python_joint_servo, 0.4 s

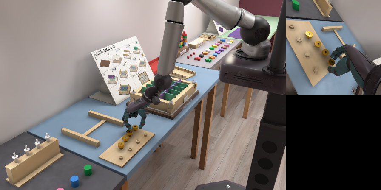R joints -36 64 11 104 31 -29 -25, 426 353 882, 0 0 -100, 87 50 0, 33, tips 15 23 125, 24 71 125, 6 71 126, -10 40 66, -21 39 59. Torso joints 860. Base. Camera -125 1206 1524, 46 -77 -44, -86 -52 1
arm.servo_j([-0.632, 1.125, 0.192, 1.807, 0.540, -0.507, -0.433])
arm.gripper.move(0.033)
arm.move_thumb(0.015, 0.023, 0.125)
arm.move_index(0.024, 0.071, 0.125)
arm.move_middle(0.006, 0.071, 0.126)
arm.move_ring(-0.010, 0.040, 0.066)
arm.move_little(-0.021, 0.039, 0.059)
torso.move(0.860)
base.move(0.000, 0.000, 0.000)

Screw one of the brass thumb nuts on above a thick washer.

arm.servo_j([-0.630, 1.135, 0.194, 1.803, 0.532, -0.516, -0.429])
arm.gripper.move(0.023)
arm.move_thumb(0.015, 0.028, 0.125)
arm.move_index(0.024, 0.064, 0.125)
arm.move_middle(0.006, 0.065, 0.126)
